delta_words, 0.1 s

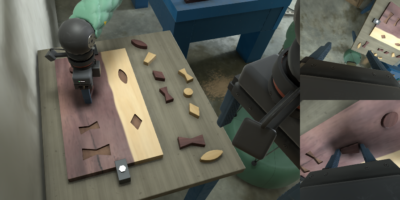R -161 619 511, 0 100 0, -9 0 100, 62. L 149 298 150, 0 100 0, -46 0 89, 110. Camera 653, 4 79 61, 100 -5 0

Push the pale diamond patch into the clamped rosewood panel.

R right 1 up 11 tipaway 0 open 1 L left 1
